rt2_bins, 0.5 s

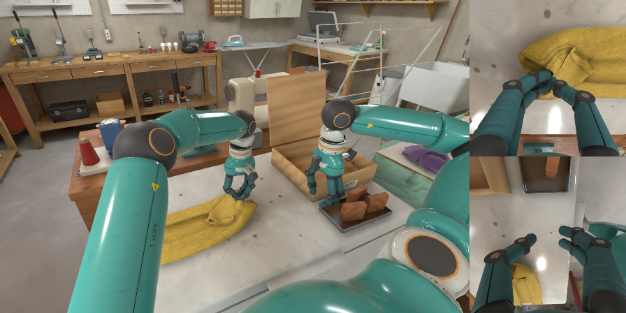R 367 -287 976, 0 0 -100, -100 1 0, 35, tips 0 -27 145, 12 25 146, -12 25 147. L 513 -113 926, 0 3 -100, -1 100 3, 0, tips 0 6 145, 12 -3 146, -12 -4 147. Base. Camera -8 133 1424, 77 -35 -53, -41 -91 0

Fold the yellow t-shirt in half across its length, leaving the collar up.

0 128 128 128 128 128 128 185 128 128 128 128 128 128 128 128 128 128 156 151 93 129 128 255 128 128 128 128 128 128 128 128 128 128 128 128
